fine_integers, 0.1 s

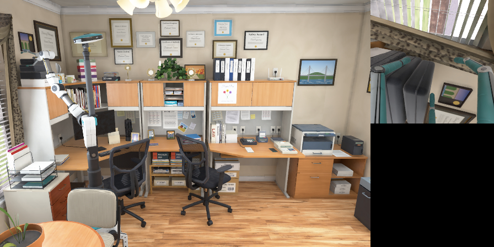R 436 -769 1209, 69 -71 -12, -17 -32 93, 134, tips 0 -74 200, 64 37 199, -64 37 199. Base. Camera 312 2292 1145, -48 -84 -24, -87 50 0
43602,-76935,120871,17261,3690,8288,13432,0,-7356,19955,6379,3667,19937,-6375,3666,19938,0,0,0

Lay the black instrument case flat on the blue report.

43889,-77101,119348,17237,3688,8301,13400,0,-7375,19952,6356,3666,20002,-6354,3667,20002,-12,-3,3
